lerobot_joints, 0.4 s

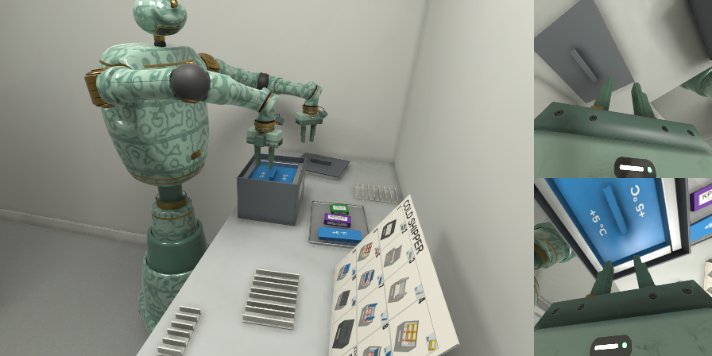R joints 103 9 -111 92 123 -84 13, 429 1 1064, 0 0 -100, 100 1 0, 36. L joints 57 64 -57 93 112 -112 18, 451 412 1031, -1 -1 -100, -69 -72 1, 33. Torso joints 440. Base. Camera 848 -916 1498, -37 82 -44, 91 41 2
{"right_j1.pos": 102.6, "right_j2.pos": 9.0, "right_j3.pos": -110.6, "right_j4.pos": 91.9, "right_j5.pos": 123.2, "right_j6.pos": -83.7, "right_j7.pos": 13.0, "right_grip.pos": 32, "left_j1.pos": 57.5, "left_j2.pos": 63.6, "left_j3.pos": -56.8, "left_j4.pos": 93.3, "left_j5.pos": 112.2, "left_j6.pos": -111.9, "left_j7.pos": 17.9, "left_grip.pos": 30, "t1.pos": 440.2, "forward.pos": 0.0, "left.pos": 0.0, "turn_left.pos": 0.0}

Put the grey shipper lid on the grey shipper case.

{"right_j1.pos": 107.4, "right_j2.pos": 26.2, "right_j3.pos": -115.2, "right_j4.pos": 106.3, "right_j5.pos": 121.1, "right_j6.pos": -81.6, "right_j7.pos": 23.7, "right_grip.pos": 32, "left_j1.pos": 57.0, "left_j2.pos": 60.1, "left_j3.pos": -56.7, "left_j4.pos": 79.4, "left_j5.pos": 107.1, "left_j6.pos": -107.0, "left_j7.pos": 23.2, "left_grip.pos": 30, "t1.pos": 440.2, "forward.pos": 0.0, "left.pos": 0.0, "turn_left.pos": 0.0}
